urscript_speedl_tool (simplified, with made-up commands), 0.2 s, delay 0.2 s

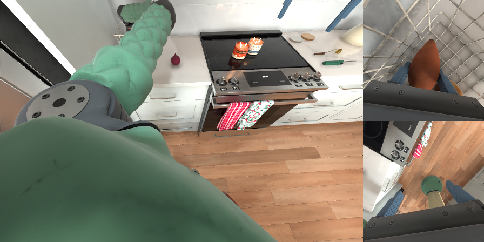R 333 141 401, 0 100 0, 75 0 -66, 110. L -359 527 1092, 10 94 32, 57 21 -80, 65. Camera 1490, 0 86 51, 100 0 0

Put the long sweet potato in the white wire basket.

right: speedl(in_tool([0.000, 0.000, 0.000, 0.00, 0.00, 0.00]), a=5)
right: rq_move(0)
left: speedl(in_tool([-0.002, 0.001, 0.002, 0.00, 0.00, 0.00]), a=5)
left: rq_move(71)
